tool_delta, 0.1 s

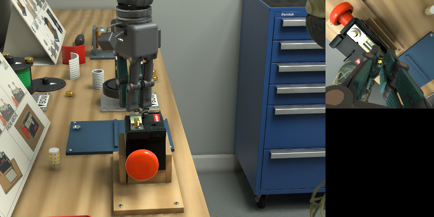R -50 368 953, 0 100 -1, -58 1 81, 12. Camera 525, 0 38 93, 100 0 0

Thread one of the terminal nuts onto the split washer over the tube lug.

R501499502500500556488
